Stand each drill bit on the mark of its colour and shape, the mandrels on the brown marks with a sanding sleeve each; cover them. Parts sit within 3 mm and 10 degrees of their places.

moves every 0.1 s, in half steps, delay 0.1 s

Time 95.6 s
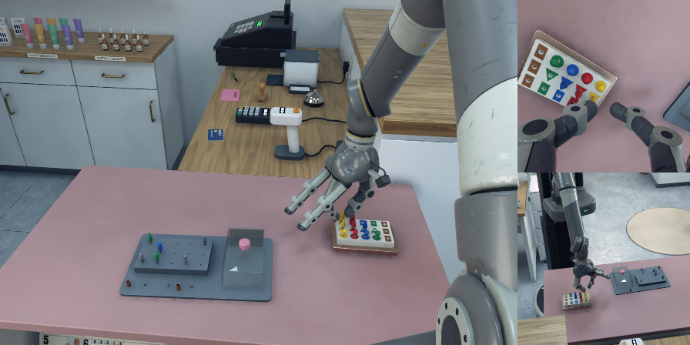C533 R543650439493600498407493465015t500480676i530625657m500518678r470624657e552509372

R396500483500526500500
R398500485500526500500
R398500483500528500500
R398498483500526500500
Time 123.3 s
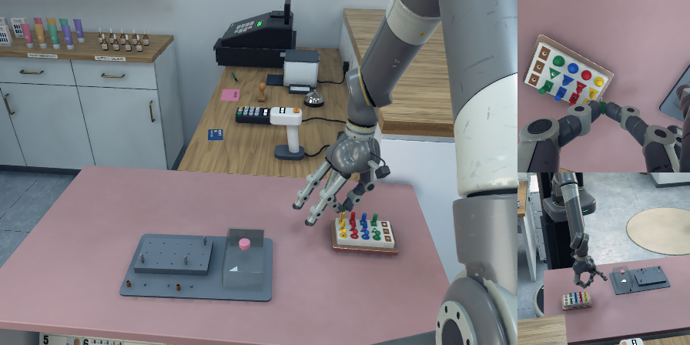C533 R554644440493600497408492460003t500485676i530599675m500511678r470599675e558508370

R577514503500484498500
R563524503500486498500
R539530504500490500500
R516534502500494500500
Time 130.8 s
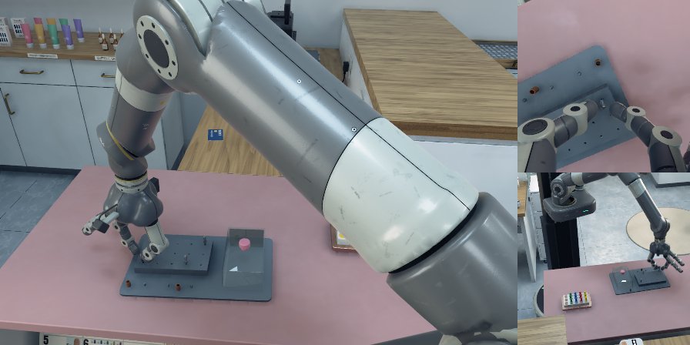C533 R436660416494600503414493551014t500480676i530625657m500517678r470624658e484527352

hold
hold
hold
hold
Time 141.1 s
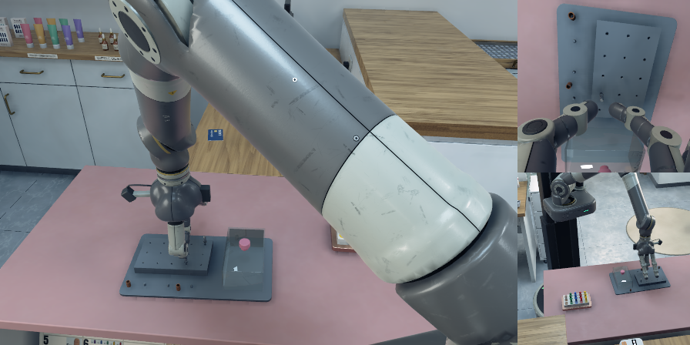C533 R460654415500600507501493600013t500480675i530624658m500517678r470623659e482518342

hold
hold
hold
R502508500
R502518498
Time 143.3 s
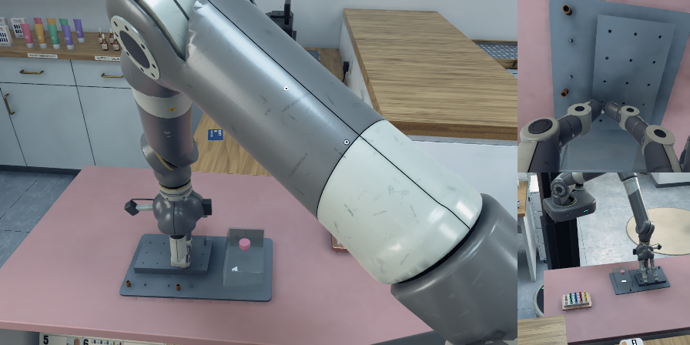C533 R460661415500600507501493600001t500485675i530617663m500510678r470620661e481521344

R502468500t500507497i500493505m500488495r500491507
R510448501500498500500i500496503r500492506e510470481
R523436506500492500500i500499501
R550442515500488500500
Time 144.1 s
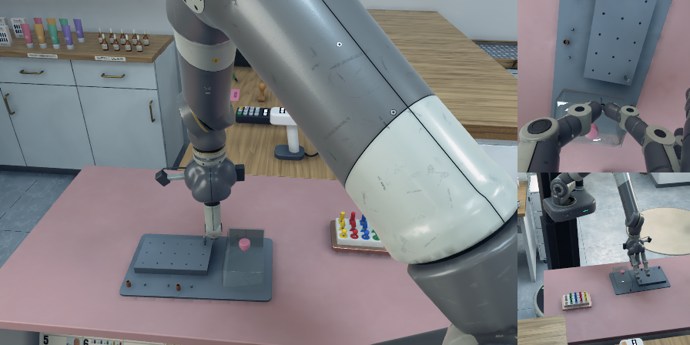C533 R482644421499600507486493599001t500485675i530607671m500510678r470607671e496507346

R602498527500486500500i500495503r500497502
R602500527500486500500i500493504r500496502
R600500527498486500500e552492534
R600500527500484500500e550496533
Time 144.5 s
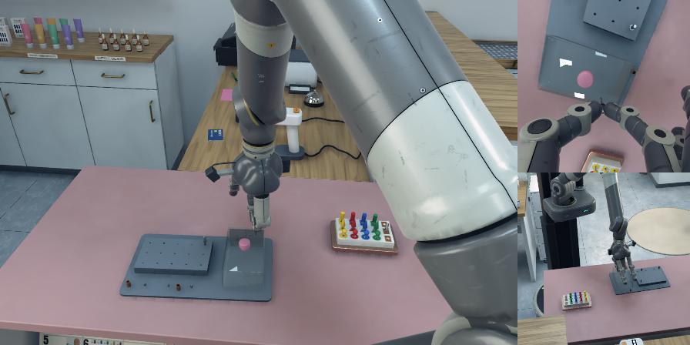C533 R504644427498600507475493597001t500485675i530601674m500510678r470603673e508504354

R600500527500484498500i500497501r500496502
R602500527500486498500
R600500527500486500500i500497501r500496502
R600500527500484500500i500496501r500497501
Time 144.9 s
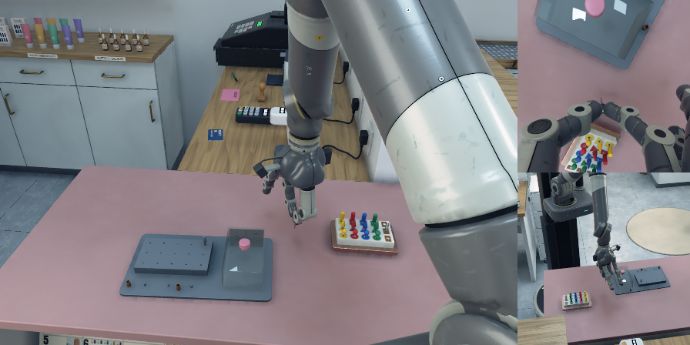C533 R526644433497600506464493593001t500485675i530598675m500510678r470600674e521504361

R600498527500484500500
R600500527500486500500i500498501r500497501
R600500527500486500500r500497501
R602500529502486500500
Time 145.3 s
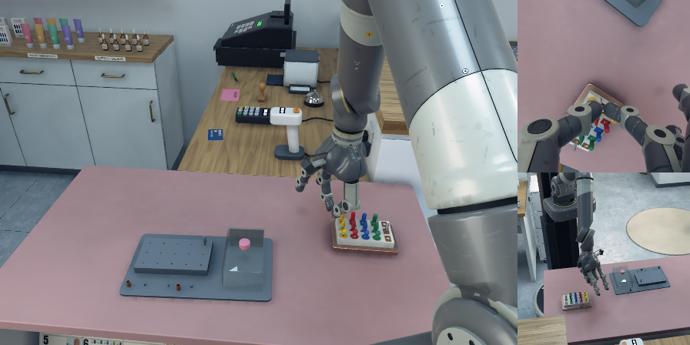C533 R548644439497600506453493588001t500485675i530595676m500510678r470596676e535505367

R600500527500486500500
R595502524500486500500e553518522
R587504522502486500500e549520521
R573512520502488500500
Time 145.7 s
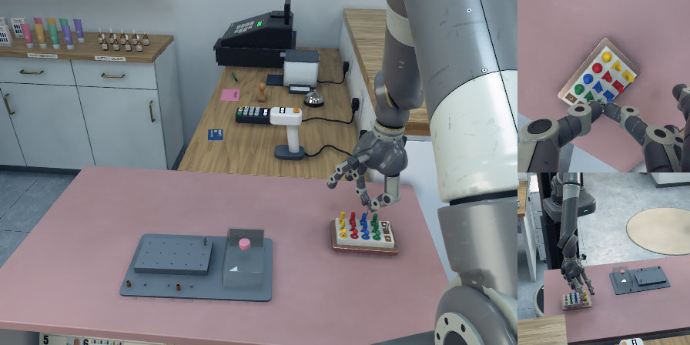C533 R569644444496600506443493582001t500485675i530594676m500510678r470595676e547509372

R558522516500490500500
R535532510500494500500
R517534504
R504528502502498500500
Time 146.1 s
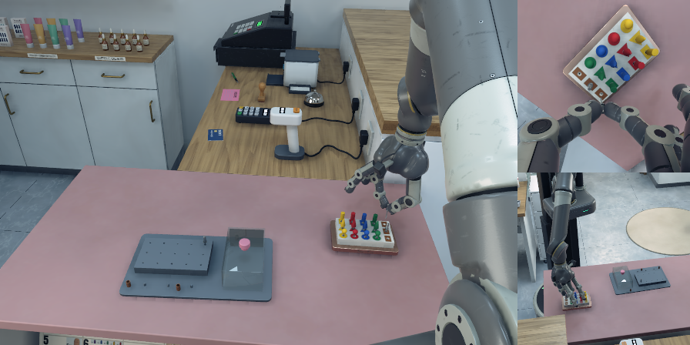C533 R577651447495600505439493579001t500485675i530594676m500510678r470595676e553514376

R500518500
R500510500
hold
hold
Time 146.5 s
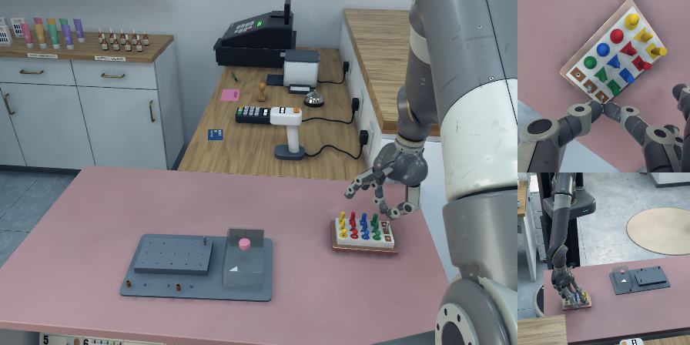C533 R577653447495600506439493579001t500485675i530594676m500510678r470595676e554516377

R500498498
hold
R500500502
R498502504
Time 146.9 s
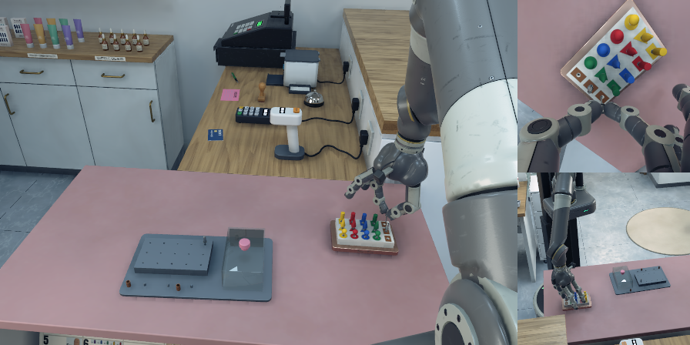C533 R577653447495600506439492579001t500485675i530594676m500510678r470595676e554516377

R498502502498500498500
R498502500
R500506500500500500500
R502510500
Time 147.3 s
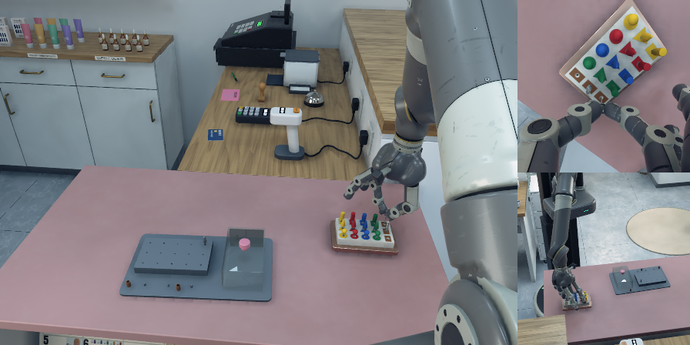C533 R577654447496600505439494579001t500485675i530594676m500510678r470595676e554517378

R502514500
R500516500
R502514498
R502512498
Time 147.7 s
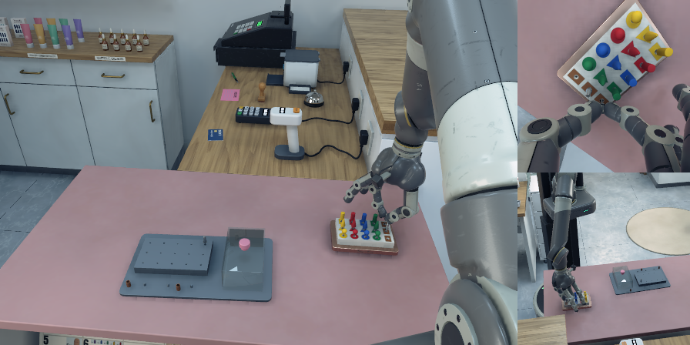C533 R577657447496600505439493579001t500485675i530594676m500510678r470595676e554518379

hold
R500502500
hold
hold
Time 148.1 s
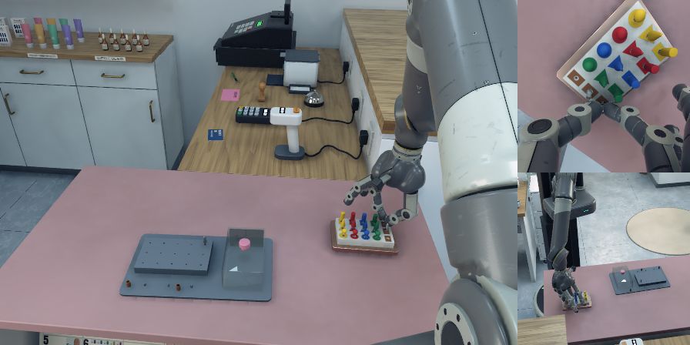C533 R578658447496600505439493579001t500485675i530594676m500510678r470595676e555519379

Rt500504499m500494498
Rt500500499m500499500
Rt500498500m500501500
Rt500497500m500503500
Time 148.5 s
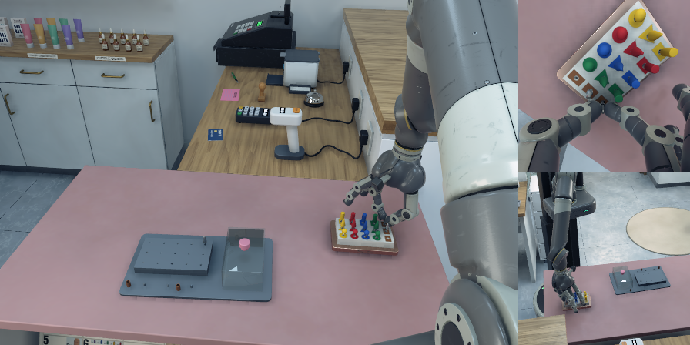C533 R578658447496600505439493579004t500484675i530594676m500511678r470595676e555519379

Rt500496500m500504500
hold
Rt500499500i500511494m500504500r500511494
Ri500517491m500503500r500517491
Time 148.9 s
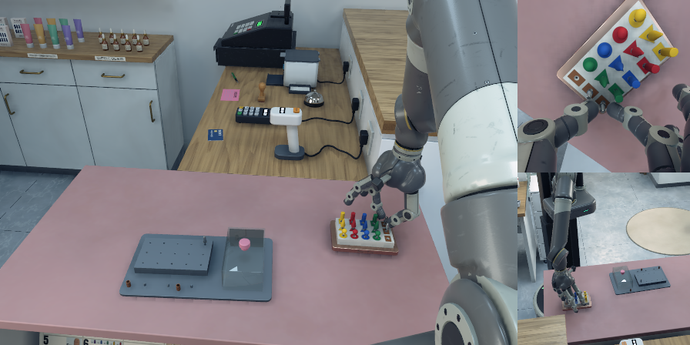C533 R578658447496600505439493579011t500481675i530596675m500515678r470597675e555519379

R500492500i500517490r500517490
R500478500t500500501i500516489r500515490
R488466497500504500500i500514489m500501500r500513490
R465462492500510500500t500499500r500510492
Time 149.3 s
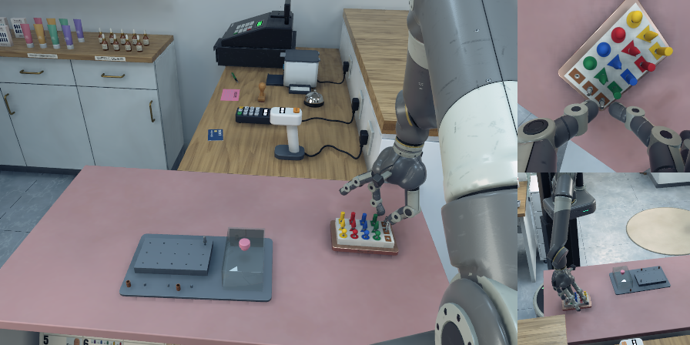C533 R577654447496600505440493579013t500481676i530618662m500517678r470618662e553516377

R436470489500518500500i500506495r500507495
R410484488500524500500i500503498
R398496485498528500500i500502499e420488485
R396500483498528498500
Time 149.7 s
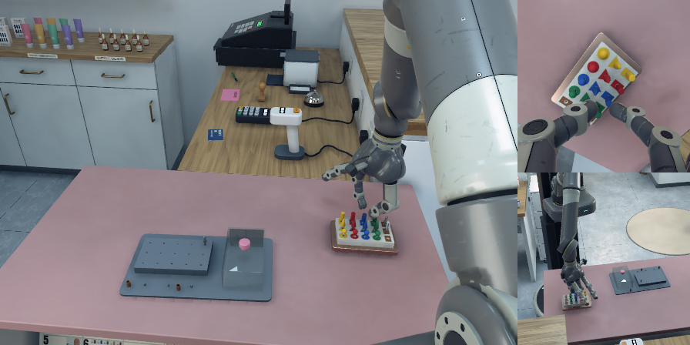C533 R559650444496600506454493589014t500480676i530625657m500517678r470625657e540511373

R396500483500528498500
R396500483500528500500
R396500483500528500500
R396500483500528500500
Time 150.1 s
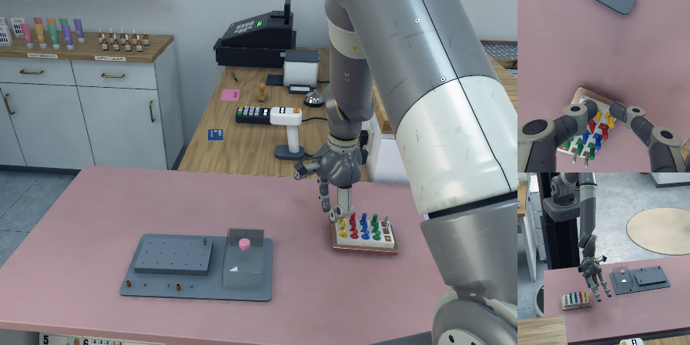C533 R536650440498600507475493597014t500480676i530625657m500517678r470625657e524510368

R396500483500528500500
R396500483500528500500
R396500485500526500500
R394500486500526500500e426518466
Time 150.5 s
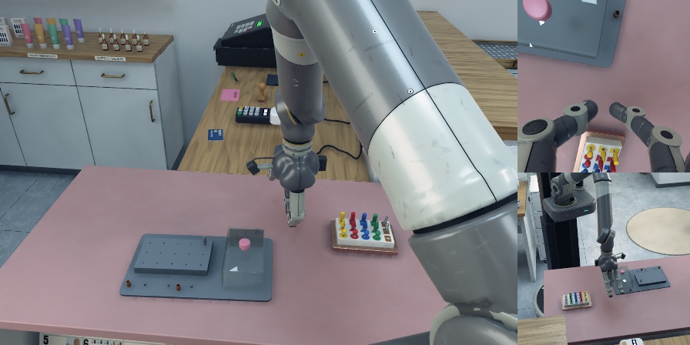C533 R513650437500600507496493600014t500480676i530625657m500517678r470625657e508512362

R396500485500528500500e426522464
R396500483500528500500e432524463
R400500485500528500500
R404502485500526500500
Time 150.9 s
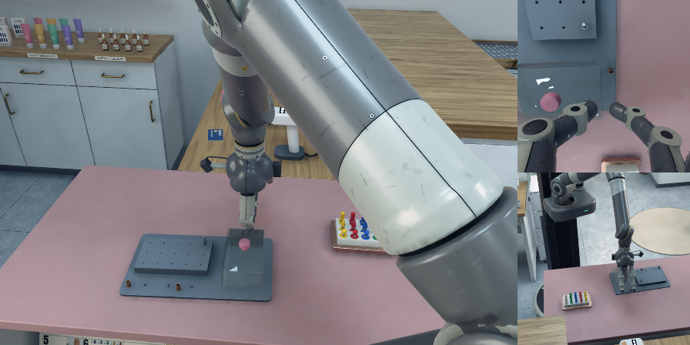C533 R490650434502600507518493598014t500480676i530625657m500517678r470625657e493517354

R414502485500522500500
R426502488500518500500
R439506491500516502500
R453512493502512502500
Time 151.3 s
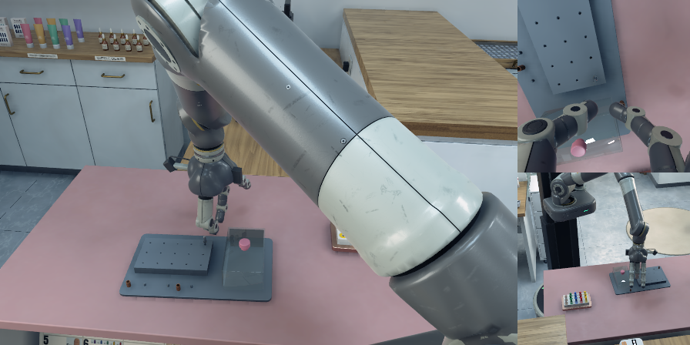C533 R473651431503600506533494594014t500480676i530625657m500517678r470625657e484523349

R472516497502508500500
R488516499
R498512500
R500504500
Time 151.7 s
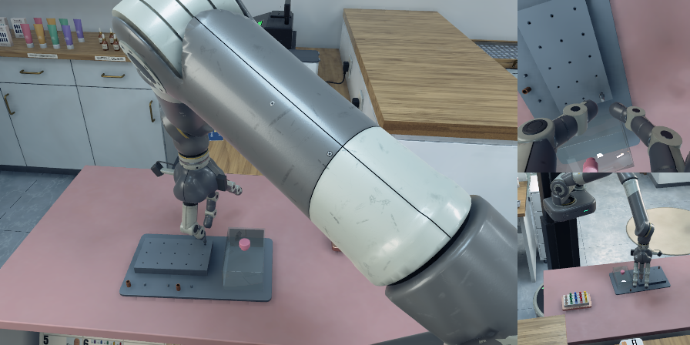C533 R469654431503600507537493593014t500480676i530625657m500517678r470625657e481526348

hold
hold
hold
R500510500
R500520500
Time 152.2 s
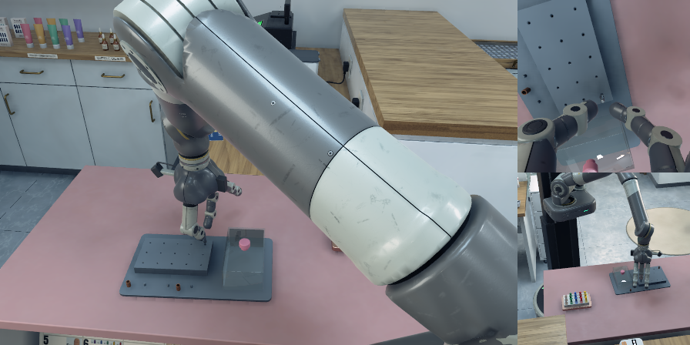C533 R469654431503600507537493593014t500480676i530625657m500517678r470625657e481526348

R500526500
R500526500
R502520500
R500512500
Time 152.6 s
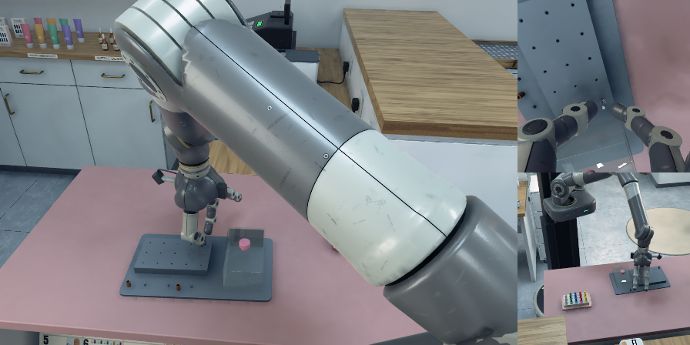C533 R469660431503600507537493593014t500480676i530625657m500517678r470625657e480529350

R500506500
hold
hold
Rt500503500m500495500
Rt500504500
